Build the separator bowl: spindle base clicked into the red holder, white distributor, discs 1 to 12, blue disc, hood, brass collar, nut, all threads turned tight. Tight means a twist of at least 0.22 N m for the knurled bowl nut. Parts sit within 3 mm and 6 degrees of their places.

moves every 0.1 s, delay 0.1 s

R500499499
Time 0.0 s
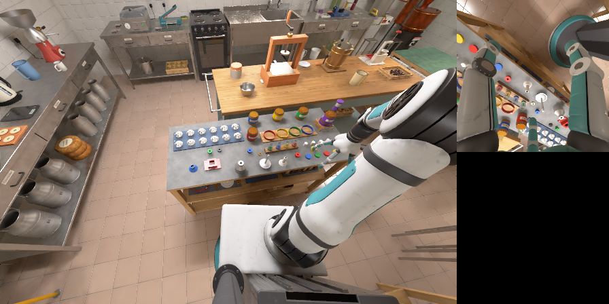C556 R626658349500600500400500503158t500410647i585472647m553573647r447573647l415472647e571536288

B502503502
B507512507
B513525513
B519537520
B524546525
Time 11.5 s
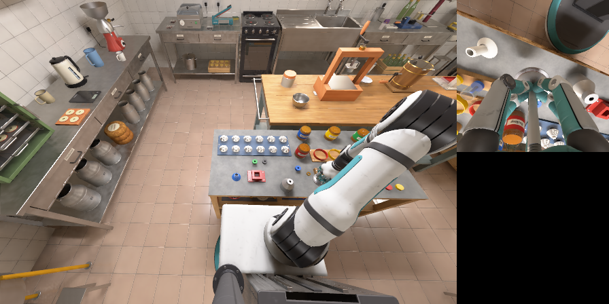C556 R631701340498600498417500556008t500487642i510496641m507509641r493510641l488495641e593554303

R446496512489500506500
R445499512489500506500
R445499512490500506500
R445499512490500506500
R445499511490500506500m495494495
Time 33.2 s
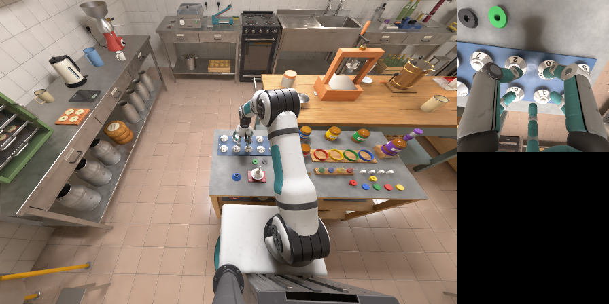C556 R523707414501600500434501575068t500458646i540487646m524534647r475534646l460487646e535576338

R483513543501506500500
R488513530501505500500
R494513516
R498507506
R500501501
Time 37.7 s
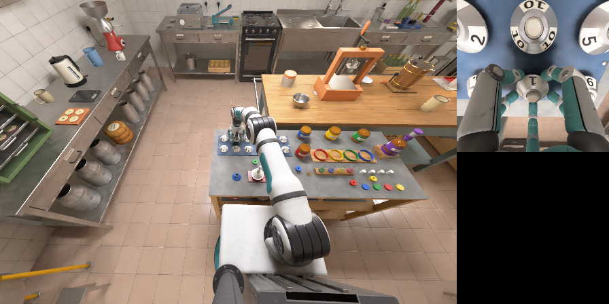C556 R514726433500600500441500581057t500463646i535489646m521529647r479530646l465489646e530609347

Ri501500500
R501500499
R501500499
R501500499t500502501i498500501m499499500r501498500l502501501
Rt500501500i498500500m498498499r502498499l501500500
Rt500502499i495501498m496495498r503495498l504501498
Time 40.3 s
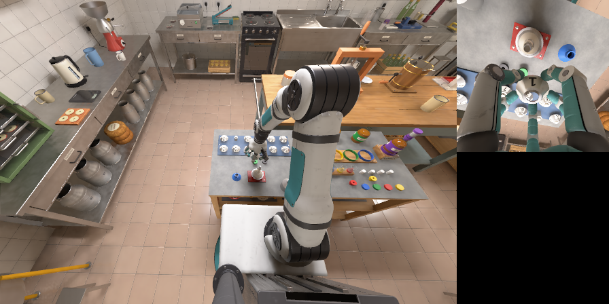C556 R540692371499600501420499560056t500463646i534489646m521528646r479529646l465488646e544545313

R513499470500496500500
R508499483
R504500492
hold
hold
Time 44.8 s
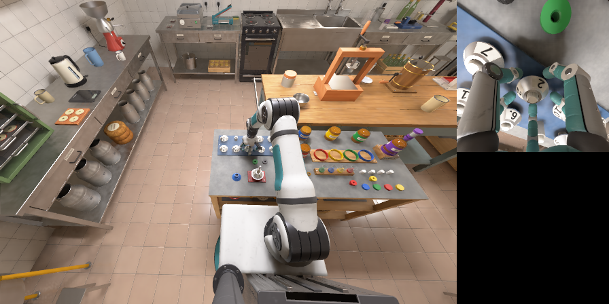C556 R536727409500600500406500533068t500459646i539487646m524534646r475534646l460487647e541586343

hold
Rt500502500i498501500m499497500r502498500l503501500
Rt500503500i496501500m498496500r503496500l504502500
Rt500503500l504502500
Rt500503500i496501500m497497500r503496500l504502500
Rt500503500m498497500l503501500
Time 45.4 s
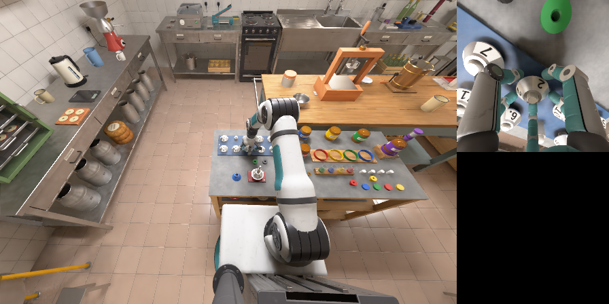C556 R536727409500600500406500533060t500462646i536488646m522531646r478531646l464489647e541586343

Rt500501500i497501499m498498499r502497499l503501499
Rt500502499i496502498m497496498r503496498l505501498
Ri496502499
R501495499m498497499r502497499
R501489499l504502499
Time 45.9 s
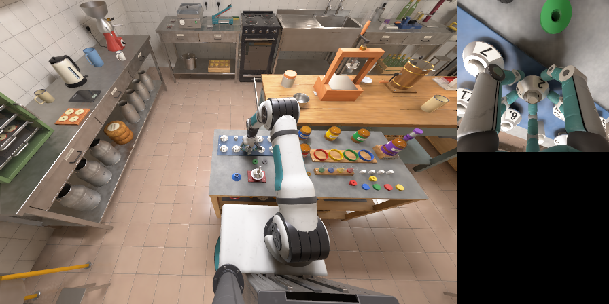C556 R536727409500600500406500533056t500463646i535489646m521529646r479529646l466489646e541586343

R501477497
R502465494i496501499
R504459486500501500500
R507463472500504500500
R508468461500506500500
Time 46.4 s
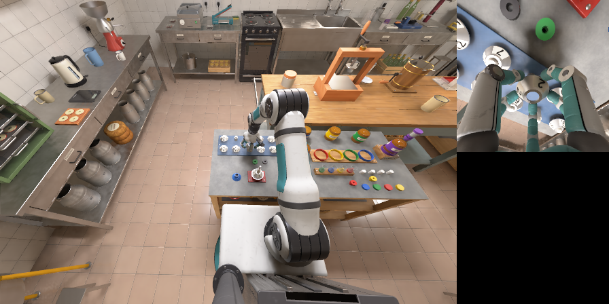C556 R537712405500600501406500535056t500463646i535488646m521529646r479529646l466489646e542574338

R509471457500506500500
R509473456499506500500r502498499
R509474455499506500500
R510475455499506500500
R510479453499506500500
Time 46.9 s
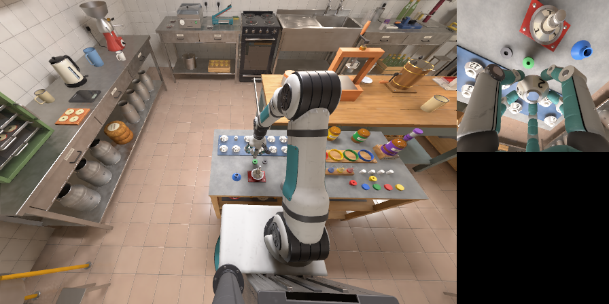C556 R541697382500600501411500545056t500463646i535488646m521529646r479529646l466489646e544554323

R510485453499507500500
R510491453500506500500
R509496460500505500500l504501499
R506499471499503500500
R504500484499502500500
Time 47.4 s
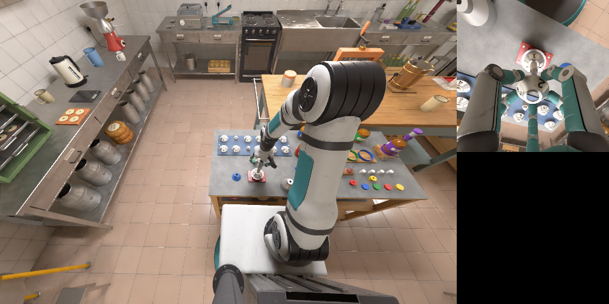C556 R546692360500600501416500554056t500463646i535488646m521529646r479529646l466489646e546542308

hold
hold
hold
hold
R501506499
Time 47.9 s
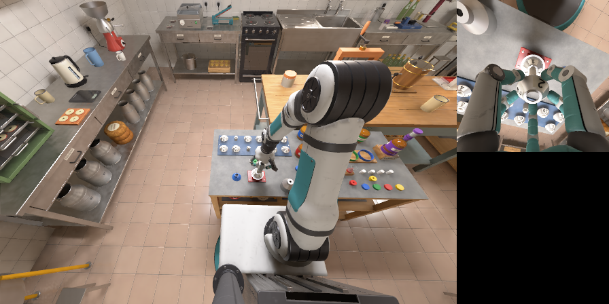C556 R546692357500600500417500555056t500463646i535488646m521529646r479529646l466489646e547541306

R501514499
R500525500
R500533500
R501532499
R501527499
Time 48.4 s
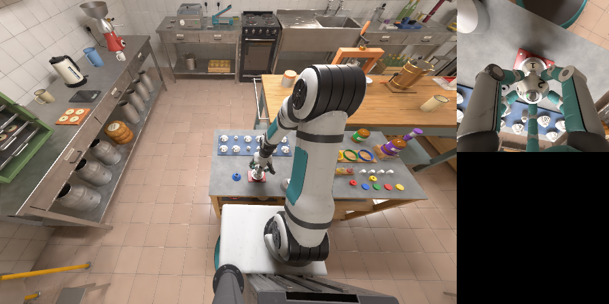C556 R546704358500600500417500555056t500463646i535488646m521529646r479529646l466489646e547547315

R501527499
R501530499t500501500i497501499m499498500r501498500l503501499
R501526499i499500500m500499500r500499500l501500500
R501518499t500499500i501500500m500500499r500501500l499500500
R501508498m500501500
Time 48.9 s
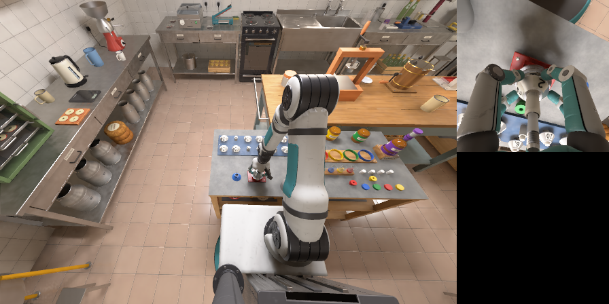C556 R546718358500600500417500555057t500463646i535488646m522529646r479529646l466489646e546558327

R501502498t500499500i501500500m501501500r499501500l499500500
Rt500499500i501500500m501501500r499501500l499500500
Rt500498500i502499500m501502500r498502500l498499500
Rt500498500i503499500m502503500r498503500l496499500
R500498500t500498500i503499500r498503500
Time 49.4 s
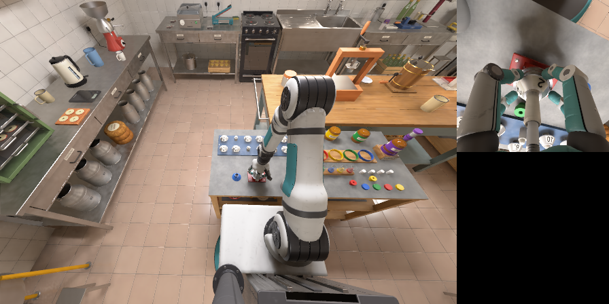C556 R546720357500600500417500555062t500461646i537487646m523531646r477531646l463488646e547559328

R500491499t500498500
R501481499m501501500
R501466499t500499500i501500500
R501453500t500499500
R502447502t500499500
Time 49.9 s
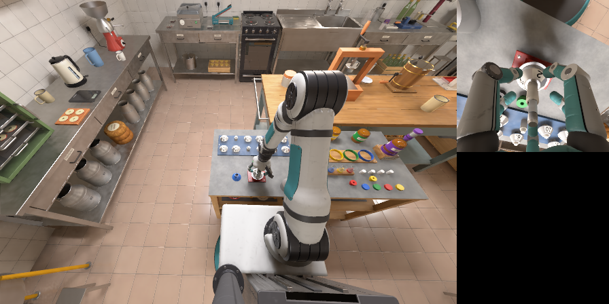C556 R546709357500600500417500555067t500459646i540487646m525533646r476534646l461487646e546553323

R505450508t500500501
R513469525500498500500
R521489541500496500500
R525504549499496500500
R525509550499496500500
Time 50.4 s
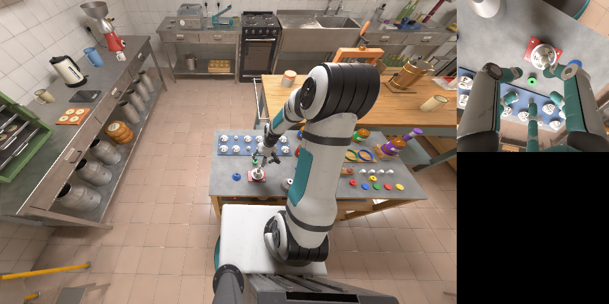C556 R552693371500600500415500552067t500458647i540487646m525533646r476534646l461487646e549545312

R524512549500496500500
R523513548501496500500
R523513547501496500500
R524513547501496500500
R524514548501496500500
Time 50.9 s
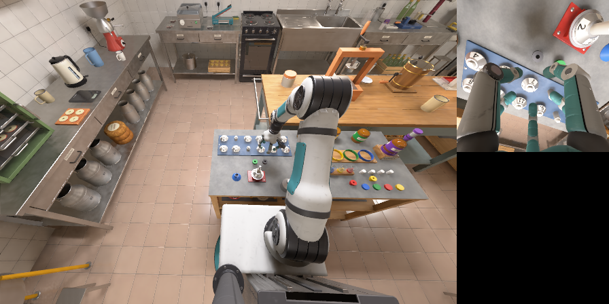C556 R564700397500600499411500545067t500458647i540487646m525533646r476534646l461487646e555559328

R524514548501496500500
R524513548501496500500
R523513547501496500500
R522516545501496499500
R520519540501497499500
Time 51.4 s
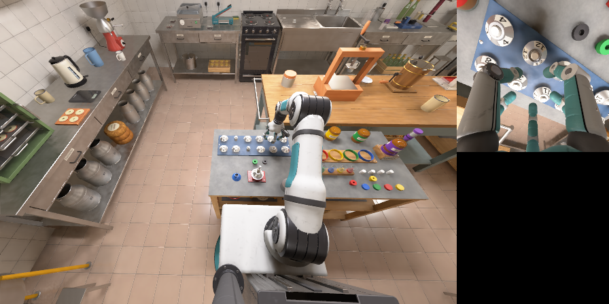C556 R577708422500600499408500539067t500458647i540487646m525533646r476534646l461487646e561582341

R513519526501498500500
R505517511
R501509503
hold
hold
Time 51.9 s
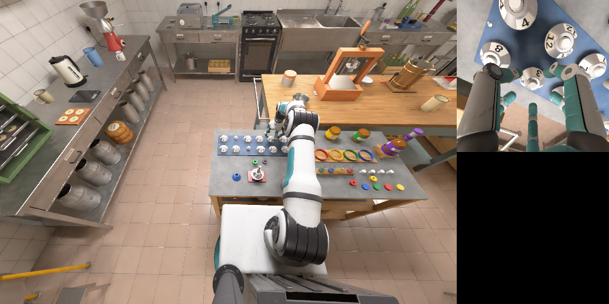C556 R581716432500600500407500536067t500458647i540487646m525533646r476534646l461487646e564601346

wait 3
R500499499
hold
hold
R500504499
R500510499
R500518499
R500522500
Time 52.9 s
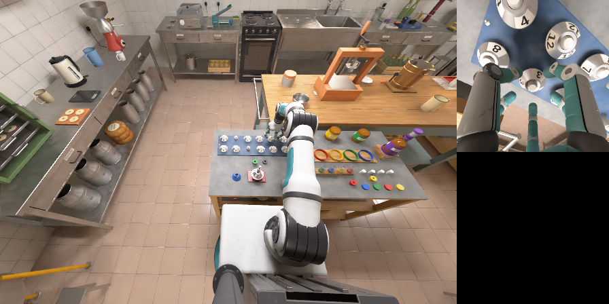C556 R581719432500600500407500536067t500458647i540487646m525533646r476534646l461487646e564602346

R500520499
R500513499
R500505499
hold
hold
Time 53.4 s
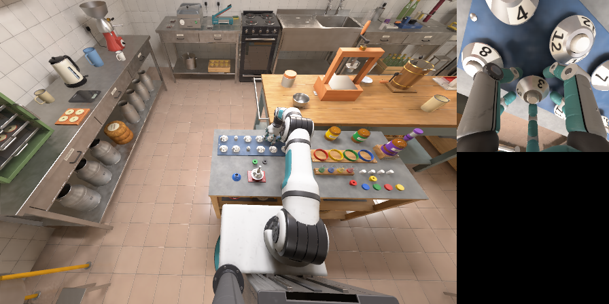C556 R581727432500600500407500536067t500458647i540487646m525533646r476534646l461487646e564610347

Rt500502500i499501500m499500500r501499500l501500500
Rt500505500i496502500m497497500r502496500l505501500
Rt500505500
Rt500504500i496501500m498497500r502497500l505501500
Ri496501500m498497500r502497500l503501500
Rt500504499i496501499m498497499r503497499l504502499
R501498499i495501499m498496499r503496499l505502499
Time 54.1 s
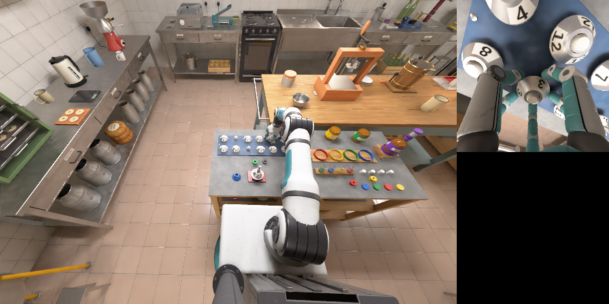C556 R581727432500600500407500536058t500464647i535489647m522530646r478530646l465489647e564610347

R501491499m498497499
R500482498
R497469494
R494460487500501500500l504501498
R489464474500502500500
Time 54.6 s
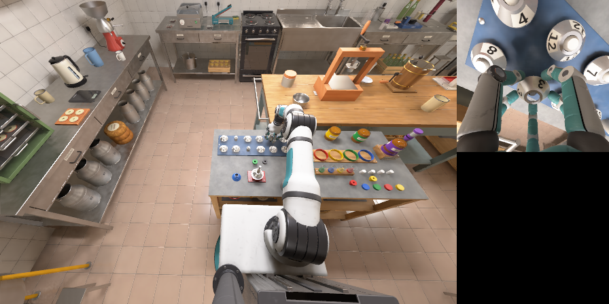C557 R580720431500600500407500536056t500464647i535489647m522530646r479529646l466489647e564602346

R483475462500503500500
R479481455500504500500
R479481453499504500500
R479482452499504500500
R479483453499504500500
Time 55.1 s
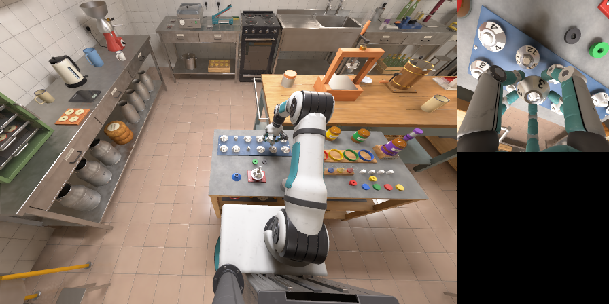C556 R572706413500600501409500542056t500465647i535489647m522530646r479529646l466489646e560575338

R479483453499503500500
R479483453499503501500
R479483453500504501500
R479483453500504500500
R479484452499504500500
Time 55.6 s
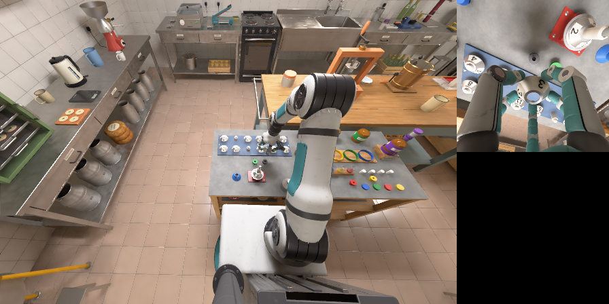C556 R560697388500600501412500548056t500465647i535489647m522530646r479529646l466489646e554555324

R478487452499504500500i496502498m497497499l504500499
R479492453499504501500
R480496455499503501500
R485498465500502500500
R490499476500501500500
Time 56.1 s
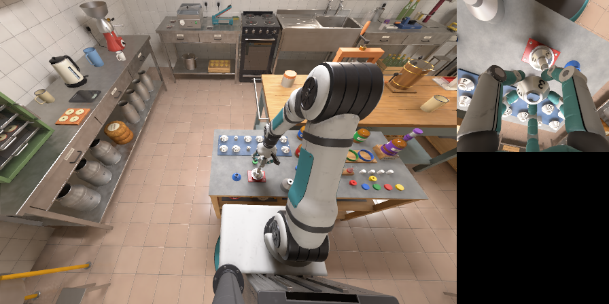C556 R549692364500600500416500554056t500465647i535489646m521530646r478529646l466488646e548543310

R496500488
R499500496
R501499499
R501499499
hold
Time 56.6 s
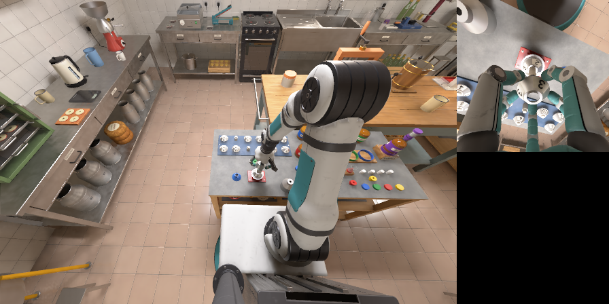C556 R546692357500600500416500554056t500465647i535489646m521530646r478529646l466488646e547541307

hold
hold
R502499499500501500500
hold
Ri496500499m498497499l503502499
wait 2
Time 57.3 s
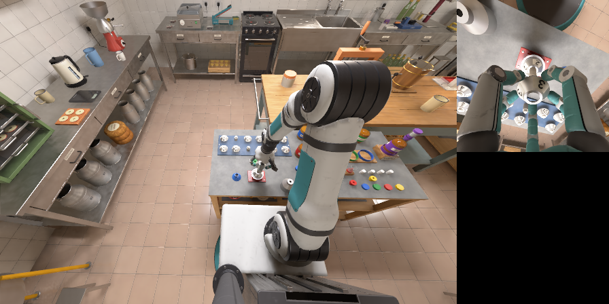C556 R546692357500600500417500555056t500465647i535489646m521530646r478529646l466489646e547541307

R501506499
R501514499
R501525499
R501533499
R501532499
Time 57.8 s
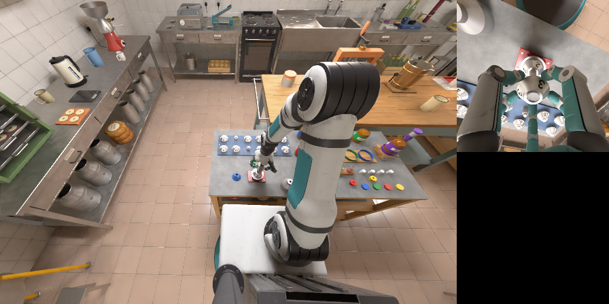C556 R546698358500600500417500555056t500465647i535489646m521530646r478529646l466489646e547544312

R501527498
R501526498
R501528499i498501499m499497499r502497499l503500499
R501524499t500501500i499500500m499499500r501499500l501500500
R501517499t500499500i501500500m500501500r500501500l499500500
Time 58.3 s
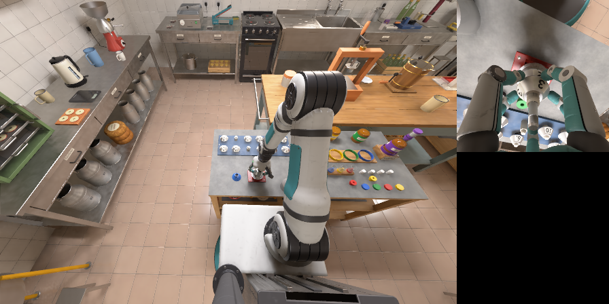C556 R546714357500600500417500555056t500465647i535489646m522530646r478529646l466489646e547555325

R501508499
Rt500499500m501501500r499501500l499500500
Rt500499500i501499500m501501500r499501500l499500500
Rt500497500i503499500m502503500r498502500l497499500
Rt500495500i504499500m502503500r498503500l496499500
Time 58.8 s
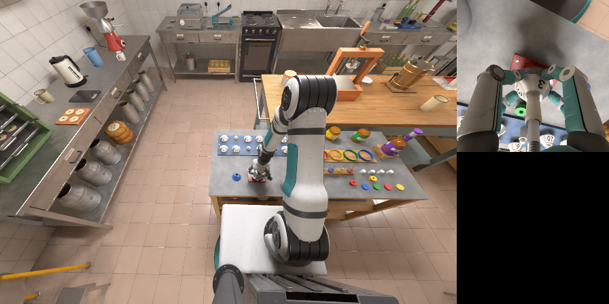C556 R546719357500600500417500555060t500463647i536488646m523531646r478531647l465489646e547559328

Ri503499500
Rl498499500
R500498499
R500491499
R501481499l499500500
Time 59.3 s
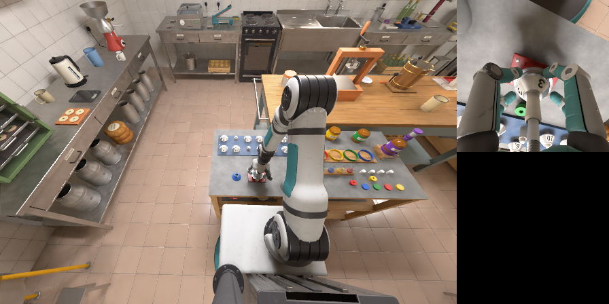C556 R546719357500600500417500555068t500458647i540487646m524534646r476533647l461487647e547559328

R501465499
R502452500
R505447503
R512452509500502500500
R525472520499506500500
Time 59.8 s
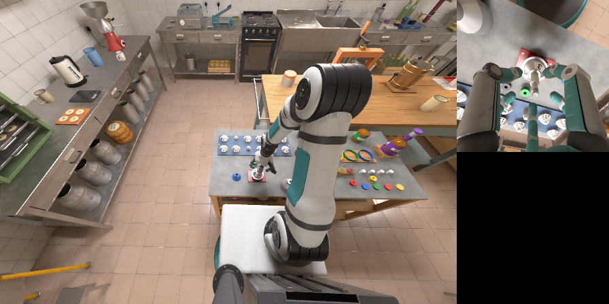C556 R548697359500600501417500555068t500458647i540487646m525534646r476534647l460487647e547545314

R537494532499509500500
R542509537500510500500
R542514537500510500500
R541517535500510500500
R541518534501509500500
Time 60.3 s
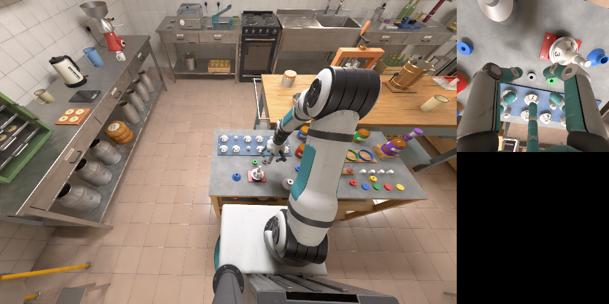C556 R567697376500600499427500568068t500458647i540487646m525534646r476534647l460487647e556549317

R541518534501509500500
R541518535501510499500
R540518535501510499500
R540519535501510499500
R540519534500510500500
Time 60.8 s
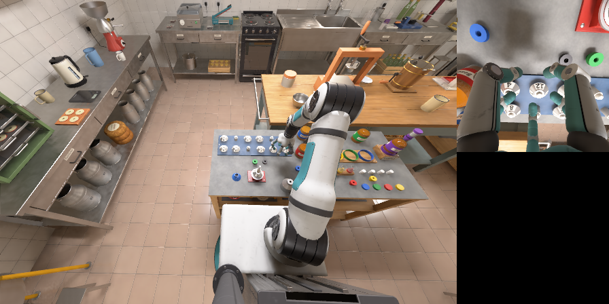C556 R588707395500600500440500580068t500458647i540487646m525534646r476534647l460487647e567565330

R538521532500509500500
R529528525501507500500
R518535515501504499500
R507532506501502499500
R501523501
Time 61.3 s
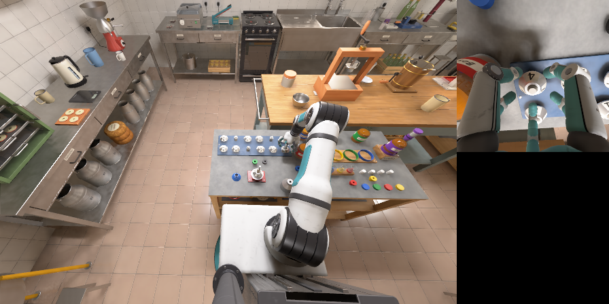C556 R603723408500600499451501587068t500458647i540487646m525534646r476534647l460487647e576587339

R499511499
hold
hold
R500499499
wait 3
R499499500
hold
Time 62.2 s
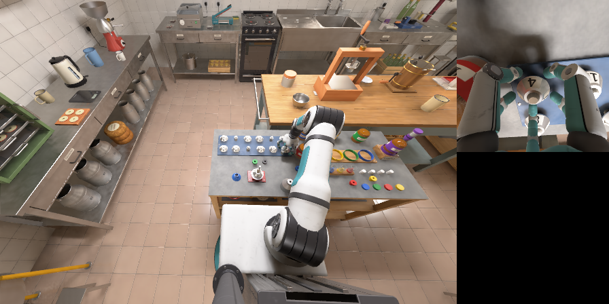C556 R603727408500600500451500587068t500458647i540487646m525534646r476534647l460487647e577592340

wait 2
R500499498t500501500m500499500r501499500l501500500
Rt500505499i495502499m497496499r504495499l506502499
R500499498t500502500i499500500m500499500r501499500l501500500
Rt500504500i497501500m498497500r502497500l503501500
Rt500504500i497501500m498497500r502497500l504501500
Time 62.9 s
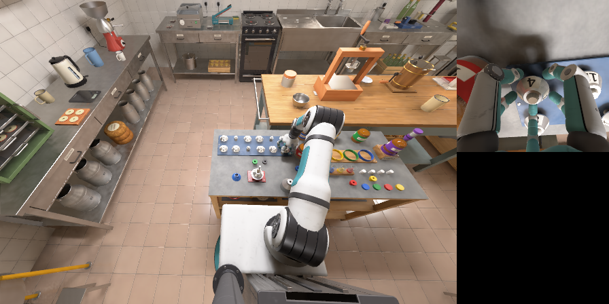C556 R603727408500600500451500587062t500461646i537488646m523532646r478531646l463488646e577592340

Ri496501500m498497500l504501500
Rt500501500i499500500m499500500r501499500l501500500
Rt500504499i497501499m497497499r503496498l504501499
hold
R500497499t500505499i496502499m497496499r504495499l505502499
R500490499r503495499
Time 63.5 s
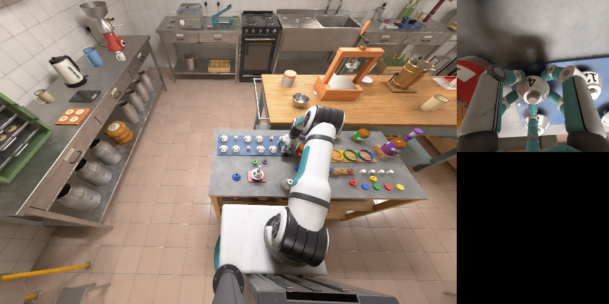C556 R603727408500600500451500587056t500464647i535489646m521530646r479529646l466489646e577592340

R499481498i496501499
R494467494500499500500
R487459488500497500500
R476462478500494500500
R466473469500492500500
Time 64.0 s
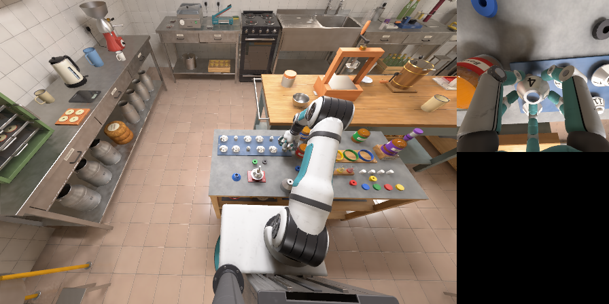C556 R599713404500600501448500586056t500465647i535489646m521530646r479529647l466489647e575581336

R461479465499490500500
R460480464499490500500
R460480464500490501500
R460480464500490501500
R461480464499491500500
